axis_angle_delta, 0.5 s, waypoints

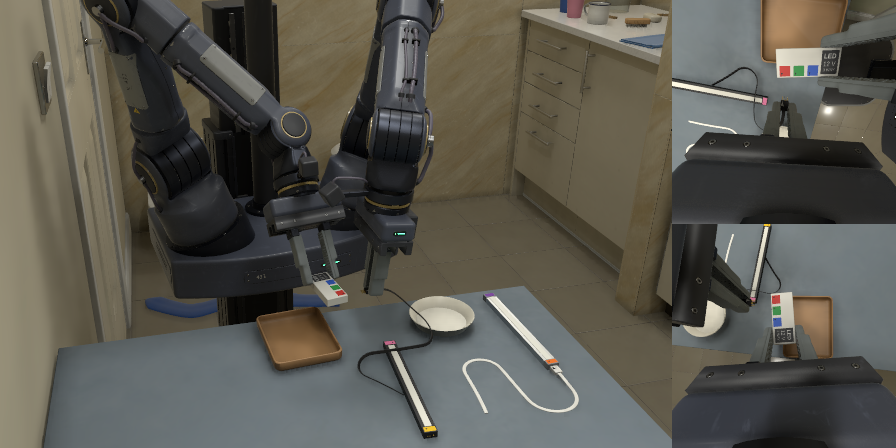R 427 -60 91, 60 2 -80, 3 -100 0, 31. L 483 2 91, -1 -12 -99, -100 9 0, 10. Camera 1316 -406 623, -83 35 -43, 39 92 0

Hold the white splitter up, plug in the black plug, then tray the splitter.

right position: 0.1 0.0 0.0; rotation: 0.42 -0.66 0.62 0.1; gripper: 0.0
left position: -0.2 -1.8 0.0; rotation: 0.00 0.01 1.00 6.5; gripper: 0.0
